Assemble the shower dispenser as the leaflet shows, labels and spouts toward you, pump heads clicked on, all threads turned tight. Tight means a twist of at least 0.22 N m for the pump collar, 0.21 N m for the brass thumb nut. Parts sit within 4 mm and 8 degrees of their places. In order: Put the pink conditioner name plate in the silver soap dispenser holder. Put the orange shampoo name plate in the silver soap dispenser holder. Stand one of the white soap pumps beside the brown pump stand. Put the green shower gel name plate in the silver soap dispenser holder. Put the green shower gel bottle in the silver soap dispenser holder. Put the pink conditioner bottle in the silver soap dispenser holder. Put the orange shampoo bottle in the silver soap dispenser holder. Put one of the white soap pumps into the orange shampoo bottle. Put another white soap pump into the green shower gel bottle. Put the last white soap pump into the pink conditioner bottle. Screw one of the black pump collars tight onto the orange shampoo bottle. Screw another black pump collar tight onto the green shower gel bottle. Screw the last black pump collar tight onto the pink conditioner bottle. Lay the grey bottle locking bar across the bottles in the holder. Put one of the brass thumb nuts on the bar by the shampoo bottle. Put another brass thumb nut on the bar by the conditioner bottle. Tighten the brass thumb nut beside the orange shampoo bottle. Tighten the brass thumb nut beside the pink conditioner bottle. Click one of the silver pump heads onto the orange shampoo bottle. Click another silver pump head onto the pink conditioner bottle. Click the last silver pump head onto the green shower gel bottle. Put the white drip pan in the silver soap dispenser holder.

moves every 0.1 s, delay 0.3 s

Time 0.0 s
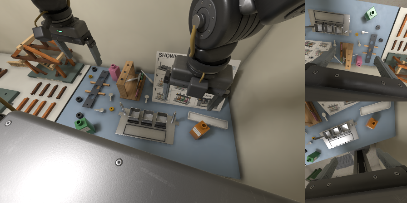C558 R525570299500600500595500470110e587490296 L441571344500600500405500531110e397474307

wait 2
L497499500
L494498501501500499500
L490497502502500498500
L486497502503500497500
L482496502503500497500e479505484
L479497501503500496500e477507482
L476498501504501495500e472511479
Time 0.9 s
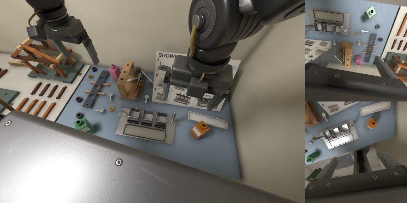C558 R525570299500600500595500470110e586490296 L438571345502600502405501531110e393475305

L475499500504501494500e469515478
L475501499504502494500
L475505498504503493500
L477509497505504492500
L481513496505506492500
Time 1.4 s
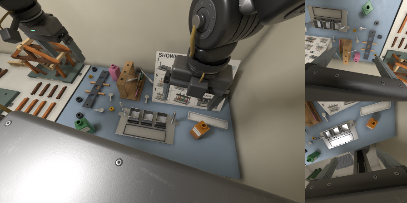C558 R525570299500600500595500470110e587490296 L426570346511599508406508532110e380480295

L486516496505508492500
L492519496505510491500
L499523497505512490500e474548491
L506525497505514491500e478551498
L513526499506516491500e483554505
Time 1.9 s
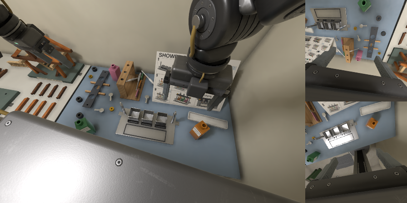C558 R525570299500600500595500470110e587490296 L417576344528595514412519543110e361498285

L522526500507519491500e488555512
L530524501507521492500e493554520
L537522501508523493500e500550527
L541519501509525494500e506545532
L545515501511527495500e511541535
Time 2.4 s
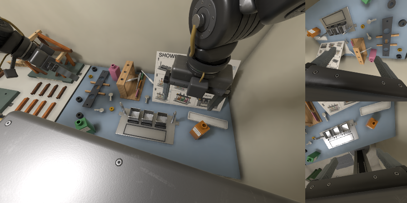C558 R525570299500600500595500470110e587490296 L423589343548587512433527569110e351525285

Re499500500 L546512501512528496500e517533540
L547508500513529498500e521524543
L545504500513529499500e525517544
L543502498514529501500e528509544
L540501497514529502500e530502542
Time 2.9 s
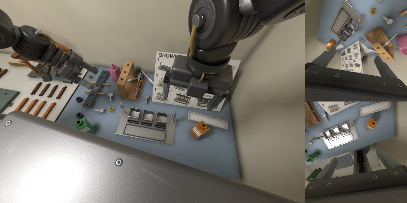C558 R525570299500600500595500470110e587490296 L445598343560580501476516596110e355548302

L536499497515528503500e531495540
L531498498514527504500e531489535
L526497498514525505500e531485533
L522497499514523505500e528483528
L517498499513521506500e527481523
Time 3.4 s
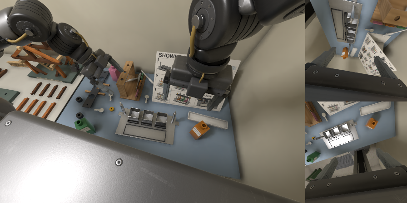C558 R525570299500600500595500470110e586490296 L466598342555583492528491596110e370551324

L514497500512519506500e525481520
L511496501510517506500e522480517
L508497501509515506500e521481513
L506497502508512505500e517484510
L504497501506509504500e513487507
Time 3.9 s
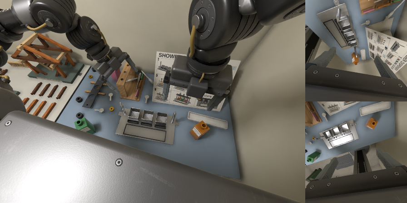C558 R525570299500600500595500470110e586490296 L476597342543590492564476573110e385542338

L503498501505507503500e508489505
L501499501503504502500
L501499500501502501500
hold
L500500500
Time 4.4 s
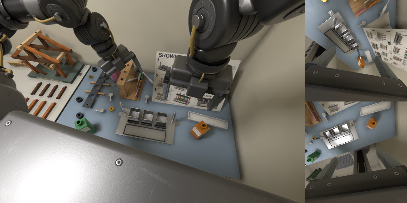C558 R525570299500600500595500470110e586490296 L478596343535593496578473557110e393534343

hold
hold
L500516507499494505460e510498506
L500533516498487510460e522493511
L501548524497480514460e535491516
L501556529497476516500e544500519
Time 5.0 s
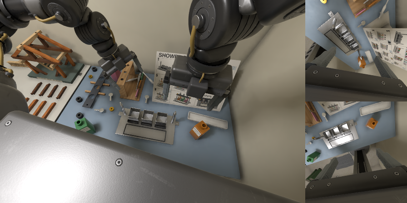C558 R525570299500600500595500470110e587490296 L478596343534594496578474557110e394534343

L500561530498474517500e551510520
L499562530500474518500e556517519
L499561530502474518500e559526516
L499559529504475516500e556531511
L500551523504479513500e546533506
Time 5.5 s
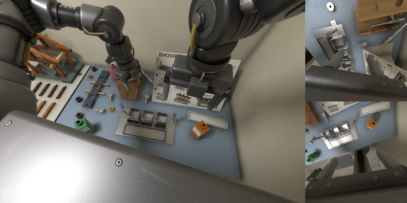C558 R525570299500600500595500470110e586490296 L478623356508600499554496584064e412533351

L500539516504484510500e535528502
L500523508
L500508502502497502500
hold
L501499499500500500500
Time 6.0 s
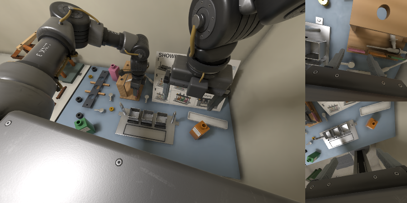C558 R525571299500600500595500470110e586490296 L478650368484599503521500598064e438548356

hold
hold
L501509499
L501517499499501499500
L500518499
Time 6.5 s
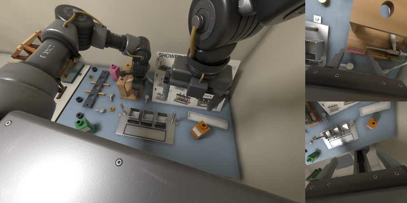C558 R525571299500600500595500470110e586490296 L478650369483598504520500598064e440550356

L500513500
L500508500
hold
hold
hold
